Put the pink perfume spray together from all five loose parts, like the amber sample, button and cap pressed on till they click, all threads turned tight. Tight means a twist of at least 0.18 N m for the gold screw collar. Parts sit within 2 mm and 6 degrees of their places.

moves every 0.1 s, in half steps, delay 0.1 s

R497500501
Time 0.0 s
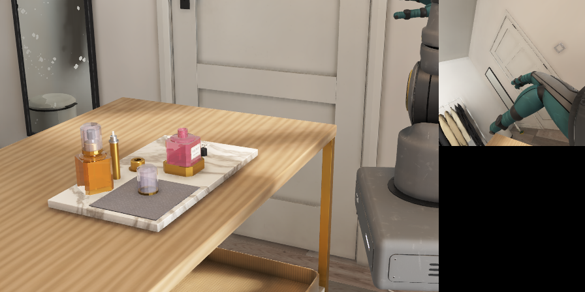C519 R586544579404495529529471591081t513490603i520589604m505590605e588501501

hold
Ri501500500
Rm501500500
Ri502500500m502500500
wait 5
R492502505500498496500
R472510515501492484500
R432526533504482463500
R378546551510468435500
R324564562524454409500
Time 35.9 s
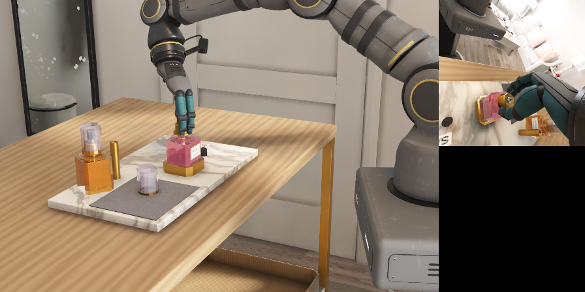C519 R481591544500600500523499403027t512520604i520559605m506559606e539531532

R500498500500528500500t501505499i499500500m500499499
R500498500500552500500t501510497i499499499m499498498
R500500500502586501500t501511497i499496499
R500500500500614500500t501511497i500494499m500494498
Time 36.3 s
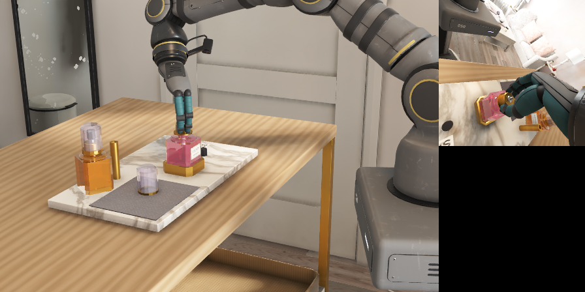C519 R481591544500600500506500400022t512523604i520557605m505557605e543527532

R500498500500632500500
R500498500500642500500t502510498
R502498501500644500500
R502498501500646500500i499496499
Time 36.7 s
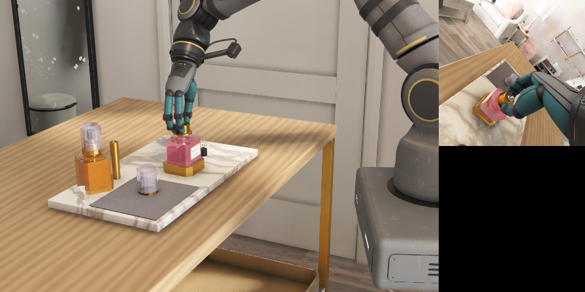C519 R480592544501600500441500419021t511523604i520556605m506556605e555514525

R503500499500642500500
R503500499500638500500t503511497
R503500499502628501500
R502500501502616501500
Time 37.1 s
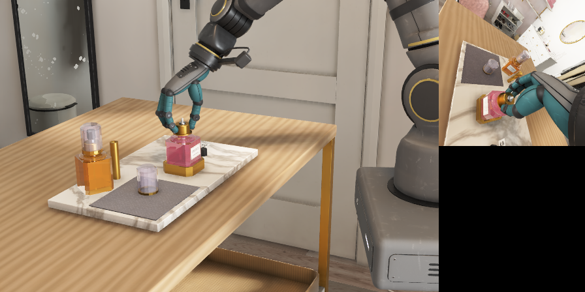C519 R481592544501600499402501483021t511523604i520556605m506556605e564505514

R500498500502602501500
R498498499502590501500
R497498498502582501500
R497500498502582501500
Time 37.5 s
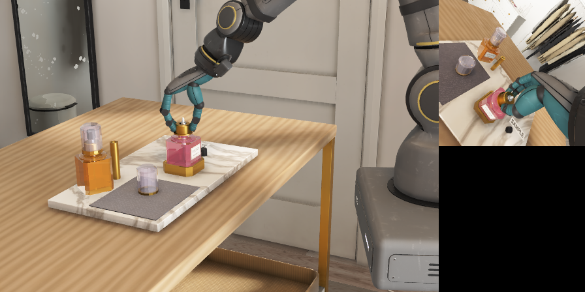C519 R481592544501600499405501533020t512524604i520557605m506557605e565504507

R497500498502586501500e466510429
R496498500503600499500
R497498501503616499500
R496496502506632499500
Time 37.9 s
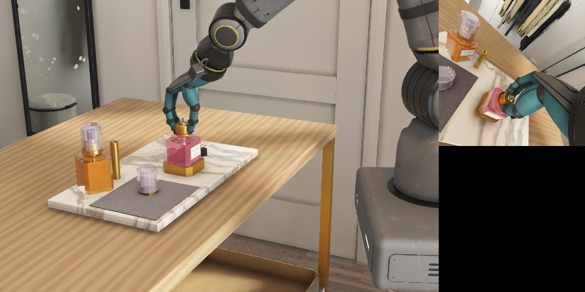C519 R481592543501600497435502576020t512524604i520557605m506557605e559506494

R497496501506640499500t503510498i499494499
R497496501506644499500
R497498501504644498500
R498498499502644497500
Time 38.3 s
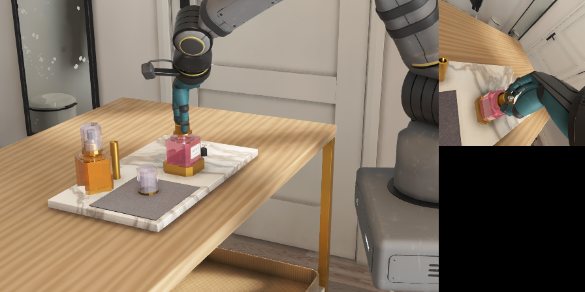C519 R481592544499600499505501600021t513523604i520556605m506556604e545516483

R498500499501644498500
R499500497501632498500
R499502497499612497500t502510497m499496499
R499502497499580497500t501505499i499498500m500498500
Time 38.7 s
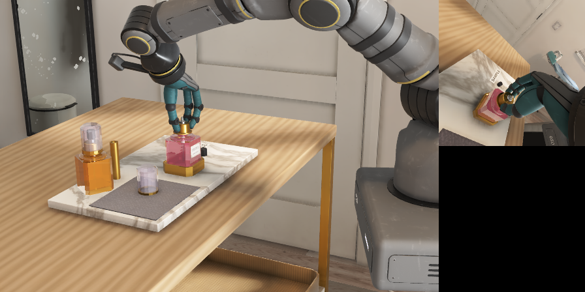C519 R481592544499600500566501575020t513523604i520557605m506556605e533527485

R501500498499548497500t500499500i500501500m501500500
R501500498499510497500m501501500
R500500500499472497500t501498500i500502500m500502500
R500498500500432500500t501498500i500502500m500502500
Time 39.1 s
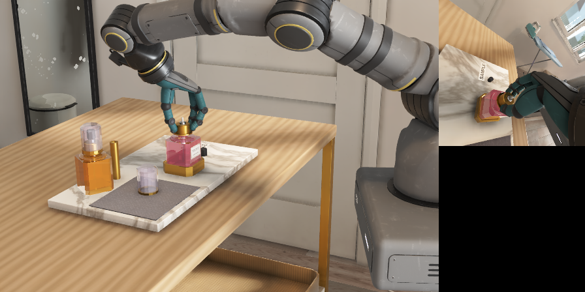C519 R481592544500600500588500548023t512521605i520558606m506557605e527534491

R499498502500396500500t501497500i500504500m500503500
R500498500500370500500t500493500i500506500m500506500
R500498500500356500500t500495500
R501500498500350500500m499503500
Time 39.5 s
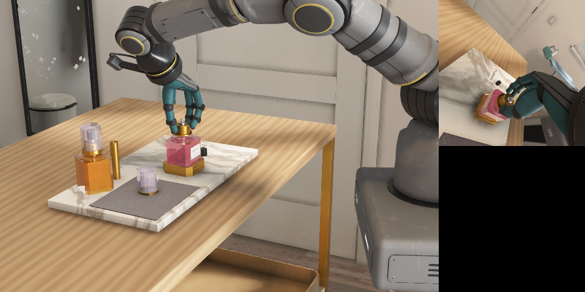C519 R481592544500600500550500587033t513516605i520563606m506562605e538522483

R501500498500348500500
R501502498500348500500
R500502496500348500500
R500502496500362500500
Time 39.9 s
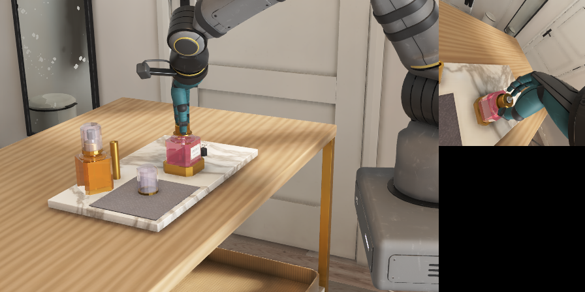C519 R481592544500600499481501598037t513515605i520565606m505564605e551511486

R499498497501382503500
R499496502501402503500i500499500
R500494504501414503500
R500494504501418503500
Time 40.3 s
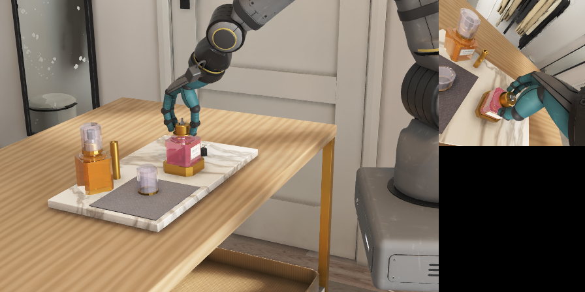C519 R481592543501600499423502564037t513515605i520565606m505564605e562504499

R500494504501418503500
R498494503499418502500
R496496502498410503500
R494496501498390503500
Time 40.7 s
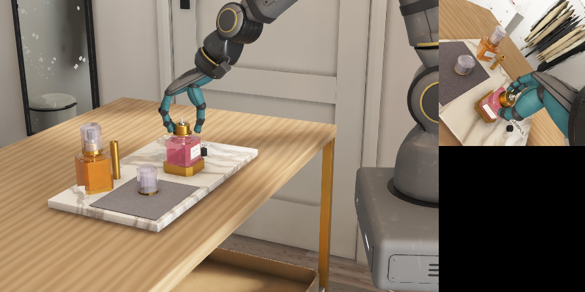C519 R482592544502600501402502519037t513515605i520564606m505564605e565504510

R493496500496370502500
R494496501496356502500
R497498501496352502500
R501500503496350502500
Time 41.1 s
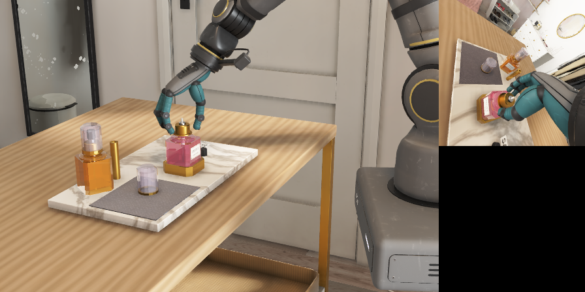C519 R481592543501600501412502453037t513515605i520564606m505564605e558510521

R502500501497350501500
R501500503497350501500
R501500503498358499500
R502500501498380499500
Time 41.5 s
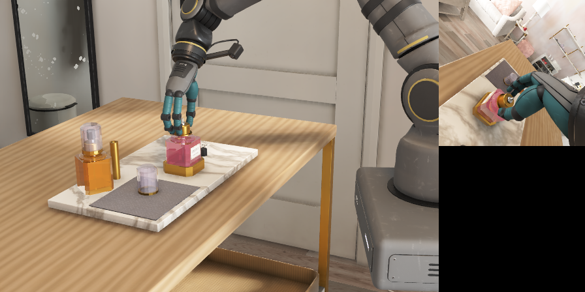C519 R481592543499600500474500403037t513515605i520564606m505564605e547523531

R502502501499410497500
R502500501499446497500
hold
hold
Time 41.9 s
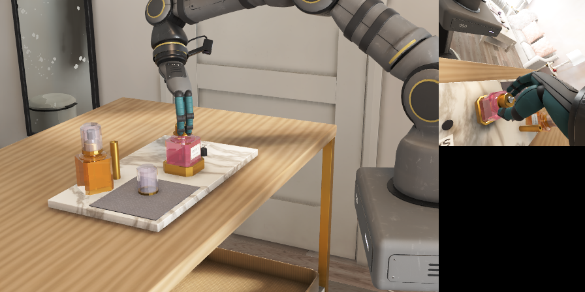C519 R481592544500600500520500402037t513515605i520564606m505564605e540531533

hold
hold
R500500500500502500500t500502500i500497500m500499500
R500500500500504500500t500508500i500492500m500493500
R500500500500506500500t500512500i500488500m500488500
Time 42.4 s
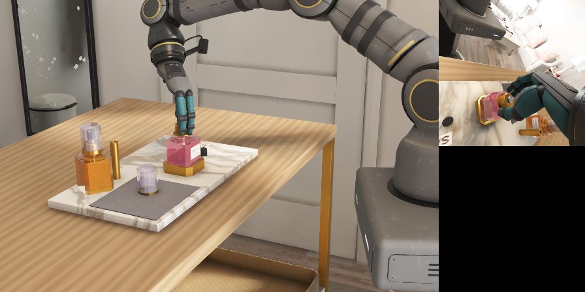C519 R481592544500600500523500403035t513515605i520562606m505563605e539532533

R500500500500510500500t500506499i500497499m500497499
R500500500500528500500t500499500i500497500m500499500
R500500500500552500500t500505499i499496499m500497499
R500498500502586501500t501514497i499491498m500493498
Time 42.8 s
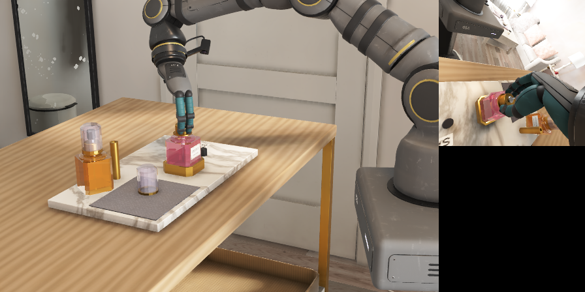C519 R481592544500600500515500401024t513520605i520556606m505557605e541529533

R500498500500614500500t502516496i499491498m500492498
R500498500500632500500m500494498
R500498500500640500500t502515496i498492498m500494498
R502498501500644500500t503517495i498491497m500493497
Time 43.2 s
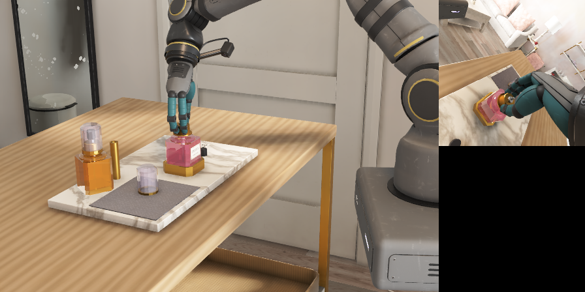C519 R481592543500600500457500409020t512522604i521554606m505555605e552517529

R502500501500644500500t503519494i498490497m499492497
R502500501500642500500t503521493i498489496m499491496
R502500501502638501500
R502498501502626501500t504520493
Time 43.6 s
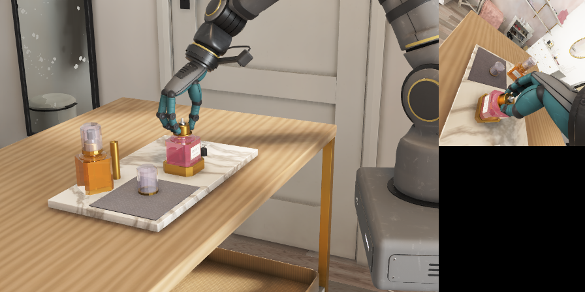C519 R481592543501600500410500457019t512523604i521554606m505555605e560509520

R502498501502614501500m500491497
R502500501502600501500
R500500500502588501500
R498500499502582501500
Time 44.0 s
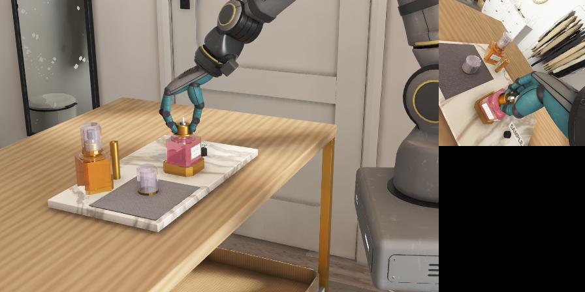C519 R481592544501600499404501527019t513524604i521555606m505555605e566504507

R497500498500582500500
R497500501501586498500
R496500502504598498500e452518423
R498498503504616498500
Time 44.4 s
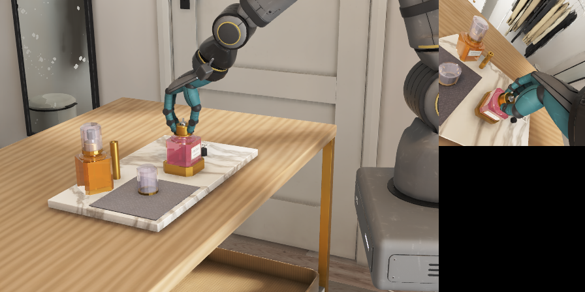C519 R481592543500600497425502566019t513524604i521555606m505555605e562504499

R498498503507632497500
R499496502506640499500
R499496502504644498500
R498498499504644498500
